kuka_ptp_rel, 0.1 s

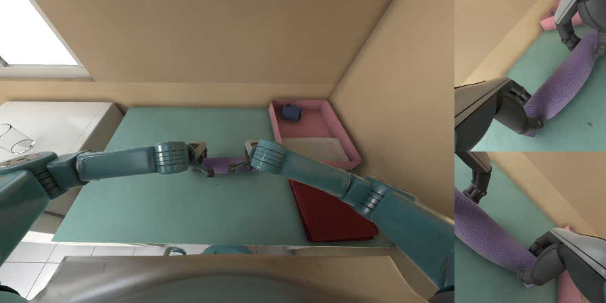R joints 47 27 -66 121 13 -98 70, 439 -82 849, 0 -1 -100, 100 -1 0, 26, tips 15 23 125, 21 65 126, 4 62 126. L joints 63 37 -83 125 23 -85 77, 434 95 849, 0 0 -100, -99 14 0, 27, tips 15 -22 125, 21 -65 126, 4 -63 126. Torso joints 289. Base. Head 0 55. Camera 147 0 1333, 57 0 -82, 0 -100 0

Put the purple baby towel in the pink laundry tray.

R: GRIP(14.2)
R: SET_thumb({thumb_x 0.0, thumb_y 2.7, thumb_z 0.1})
R: SET_index({index_x 0.0, index_y -1.8, index_z 0.1})
R: SET_middle({middle_x 0.0, middle_y -2.4, middle_z 0.2})
L: GRIP(15.4)
L: SET_thumb({thumb_x 0.0, thumb_y -2.0, thumb_z -0.9})
L: SET_index({index_x 0.0, index_y 1.6, index_z -0.9})
L: SET_middle({middle_x 0.0, middle_y 1.4, middle_z -0.8})
